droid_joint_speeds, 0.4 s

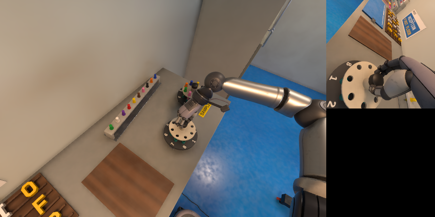R joints 152 84 26 100 -54 -66 -59, 432 -306 125, -1 -2 -100, 42 91 -2, 24, tips 12 22 104, 20 58 106, 5 60 105, -8 34 50. Torso joints 770. Base. Camera 354 30 630, 30 -54 -79, -82 -57 8

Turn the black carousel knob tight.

[-0.31, 0.30, 0.43, 0.80, -1.79, -0.15, 2.95, 0.89, 0.000, 0.000, 0.000, 0.000, 0.000, 0.000, 0.000, 0.000, 0.000, 0.000, 0.000, -0.003, 0.000, 0.000, 0.000, 0.000]
